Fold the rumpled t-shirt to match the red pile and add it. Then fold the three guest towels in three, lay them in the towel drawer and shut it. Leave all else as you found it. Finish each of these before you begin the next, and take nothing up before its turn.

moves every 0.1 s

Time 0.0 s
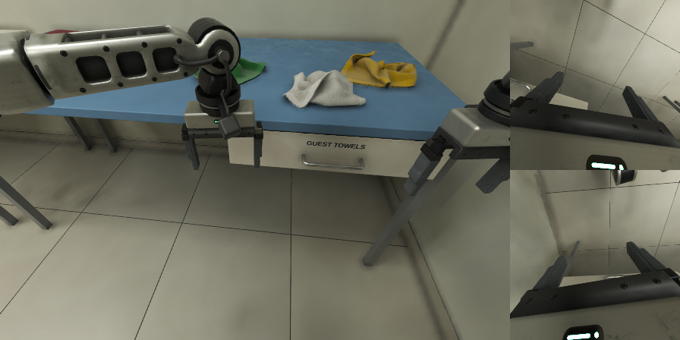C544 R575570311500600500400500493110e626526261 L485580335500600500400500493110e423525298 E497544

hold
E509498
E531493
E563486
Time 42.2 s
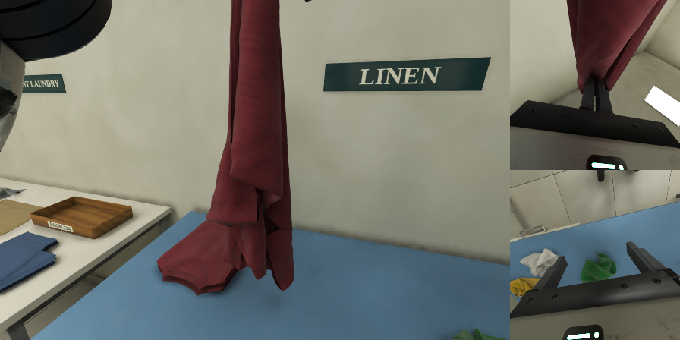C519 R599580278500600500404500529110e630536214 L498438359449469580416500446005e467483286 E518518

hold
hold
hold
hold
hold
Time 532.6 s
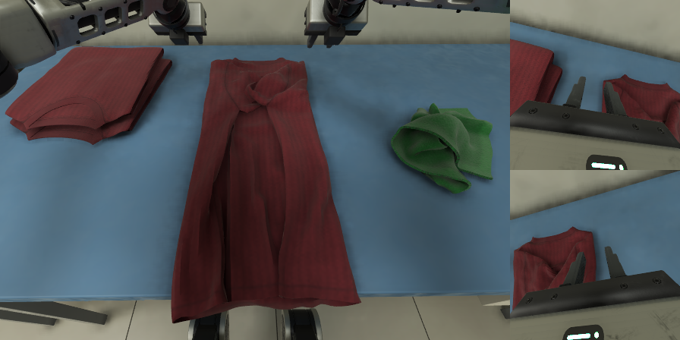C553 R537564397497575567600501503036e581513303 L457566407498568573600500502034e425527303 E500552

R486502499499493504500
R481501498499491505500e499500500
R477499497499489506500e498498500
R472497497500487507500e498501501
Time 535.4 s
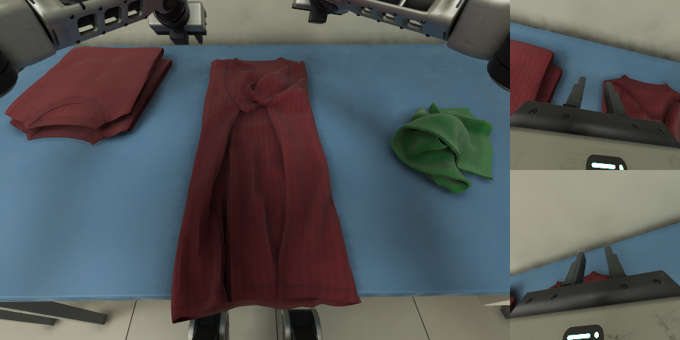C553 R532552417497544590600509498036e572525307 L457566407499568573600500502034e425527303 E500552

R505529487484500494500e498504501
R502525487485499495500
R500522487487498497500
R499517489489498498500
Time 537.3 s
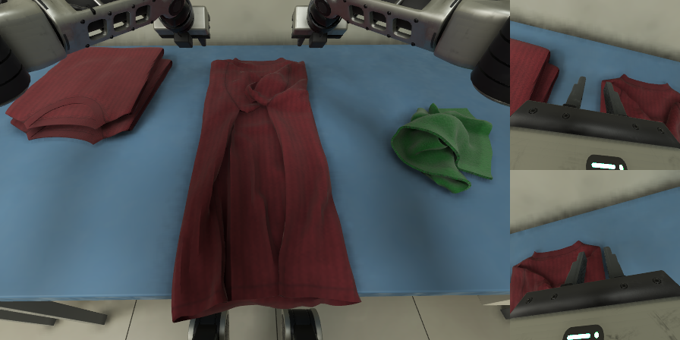C552 R533568409499568573600500501033e571528307 L459568409499568573600500502034e427529304 E500552

R499532513503499500500 L525531512502500500500
R499528512503500500500 L522528511503500499500
R499521508 L513521507
R500514504501500500500 L504515504501500500500
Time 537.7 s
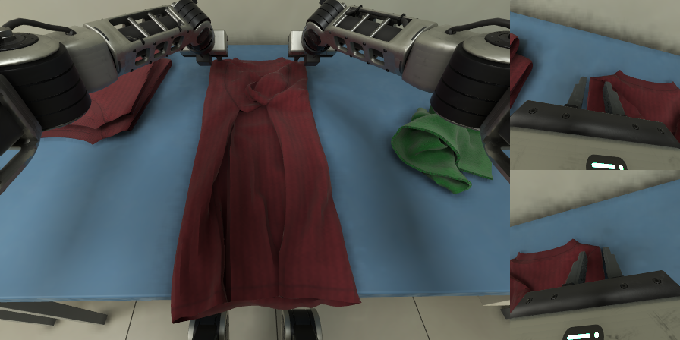C553 R532581414498566575600500502030e564535308 L468581413499566575600499502031e440536306 E500552

R500510502 L501511503
R500511503501500500500 L501511502501500500500
R500511503 L500511502501500500500
R500510502501500500500 L500511502
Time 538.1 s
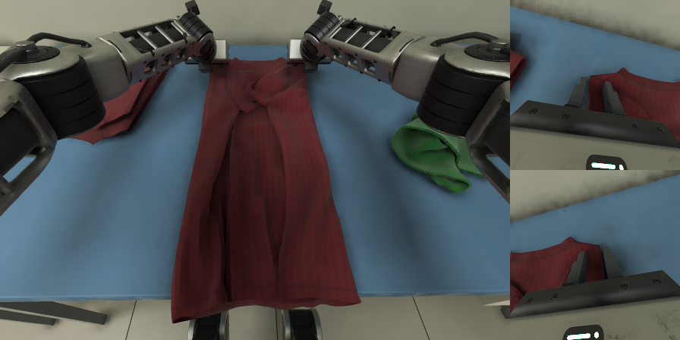C553 R532586415498564576600500502030e561538308 L468586414499565576600500502032e443539306 E500552

hold
R500502501500500500495 L500502501500500500495
hold
R499502500500500500492 L501502500500500500495
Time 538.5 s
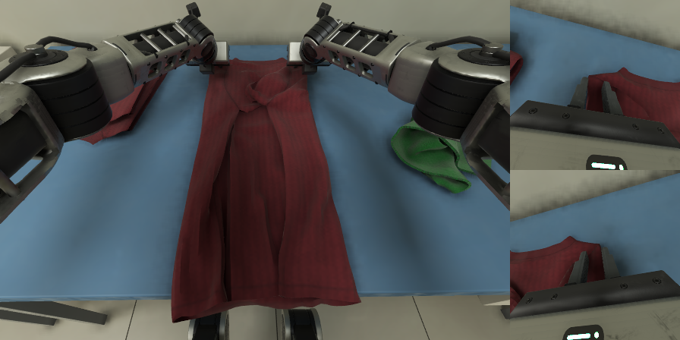C552 R532587416498564577600500502021e560539308 L468586415499564576600499501021e444540306 E500552

R499501500
R499501500500500500494 L501502500500500501494
R498501500
R498501501500500500495 L501502500499500500495
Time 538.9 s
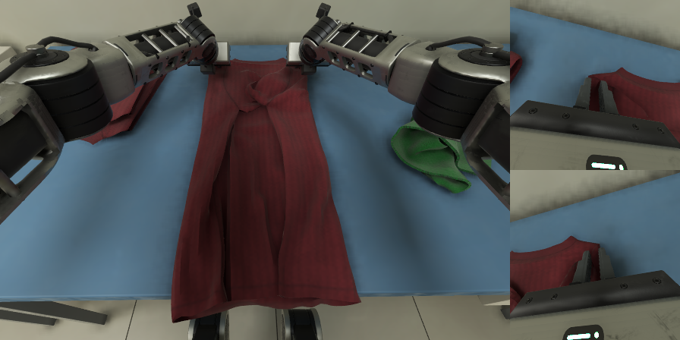C552 R532587416498564577600500502011e560539308 L468586415499564577600500501012e445540306 E500552

hold
R499501500499500500497 L501502500500500500496
R499501500 L502501500
R499500500 L501501500499500500495
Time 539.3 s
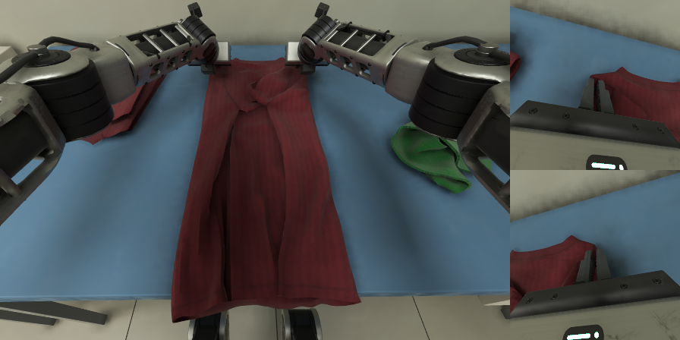C552 R531587416498564577600500502007e559539308 L469586415499564577600500501002e445540306 E500552

L501501500
R500499501 L501500500
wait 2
R500500500
hold
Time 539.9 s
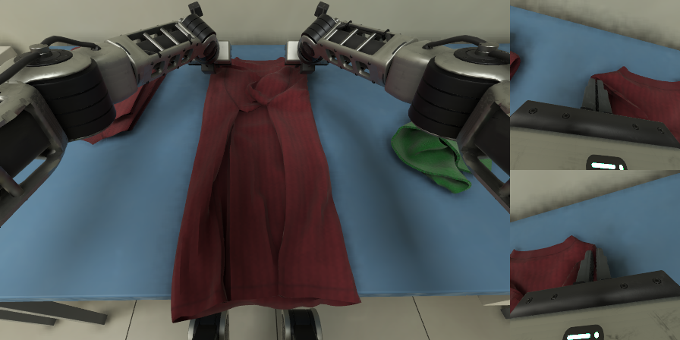C553 R531586416498564576600500502007e559539308 L469586415499565576600500501002e446540306 E500552

hold
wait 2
L500500499
L500501498
L499501499
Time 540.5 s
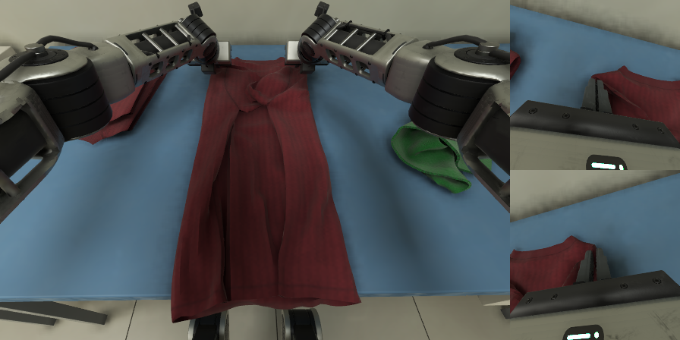C553 R531586416498564576600500502007e559539308 L469586414499565576600500501002e445540306 E500552

hold
hold
R500492495505500499500 L499492495505500500500
R500485489510500499500e536487498 L499485489510500500500
R501482485512500500495 L499481485512500500500
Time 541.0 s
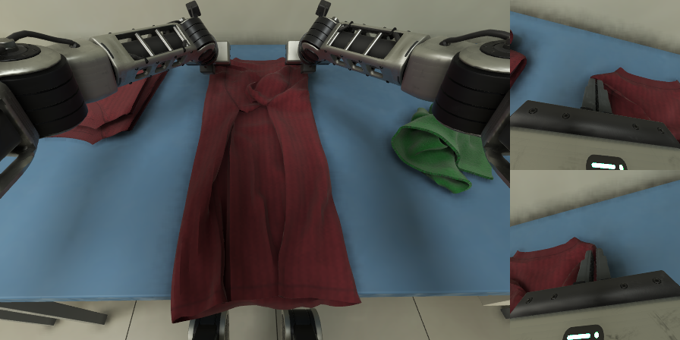C553 R531583413499558581600499502007e567536307 L469583412499559581600500502002e435538305 E500552

R501483485512500501500 L500482485511500500500e470489495
R500488490508500501500 L500488490508500500500
R499495496
L500501500
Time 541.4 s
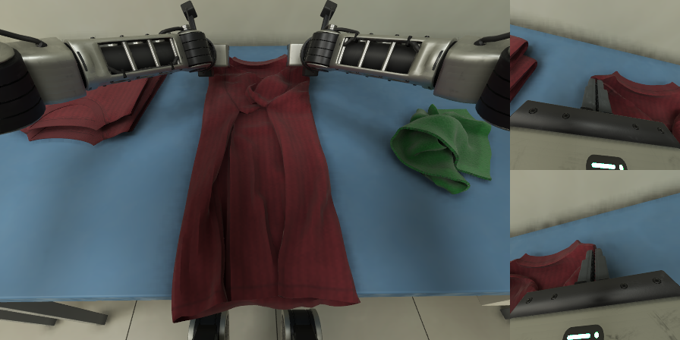C553 R531578409498548588600500502004e576535306 L469579407499549587600500502002e427536303 E500552

hold
hold
hold
hold
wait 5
